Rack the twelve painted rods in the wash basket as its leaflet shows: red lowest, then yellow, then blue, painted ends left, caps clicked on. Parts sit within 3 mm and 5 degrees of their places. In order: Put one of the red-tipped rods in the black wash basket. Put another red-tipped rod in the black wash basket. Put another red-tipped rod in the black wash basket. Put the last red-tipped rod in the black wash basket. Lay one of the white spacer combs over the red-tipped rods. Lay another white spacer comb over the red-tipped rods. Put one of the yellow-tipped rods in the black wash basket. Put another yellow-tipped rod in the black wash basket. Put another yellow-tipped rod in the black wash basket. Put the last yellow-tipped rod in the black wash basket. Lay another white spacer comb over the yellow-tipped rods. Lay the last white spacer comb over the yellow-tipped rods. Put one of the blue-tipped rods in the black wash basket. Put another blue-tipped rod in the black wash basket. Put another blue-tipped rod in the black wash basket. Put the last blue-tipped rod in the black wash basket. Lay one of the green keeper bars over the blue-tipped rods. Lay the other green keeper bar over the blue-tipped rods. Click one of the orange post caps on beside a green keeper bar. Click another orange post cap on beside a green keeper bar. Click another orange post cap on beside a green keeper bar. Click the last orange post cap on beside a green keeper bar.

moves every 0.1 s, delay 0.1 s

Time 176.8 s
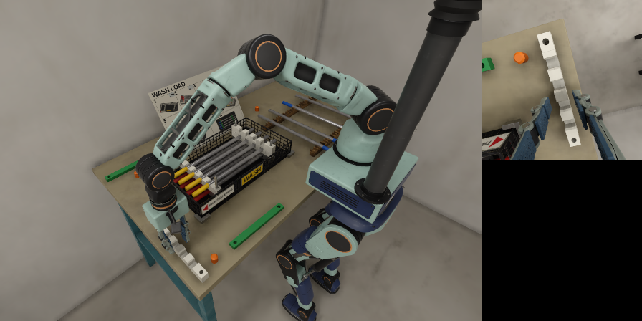C541 R455672357501600501430501429042e513555402

hold
hold
hold
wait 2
R500502501
R500504501
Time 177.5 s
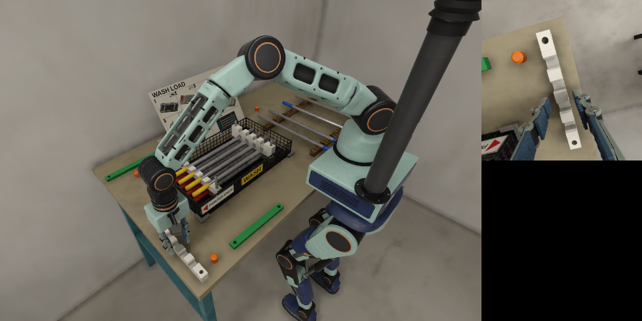C541 R455674357501600500430501429042e513555402

R501506501
R501506500
R500505499
R500505499
R500506500
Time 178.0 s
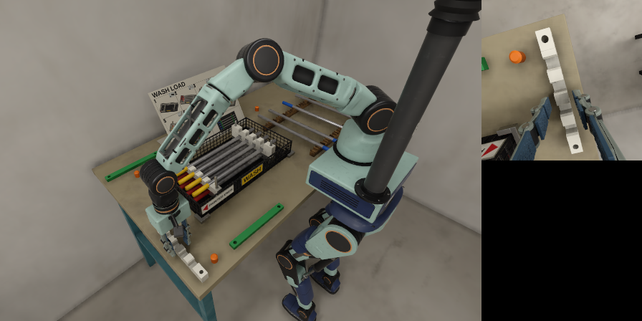C541 R455676357501600500430501429042e512557402

R500506501
R500506500
R500506500
R500505500
R500505500
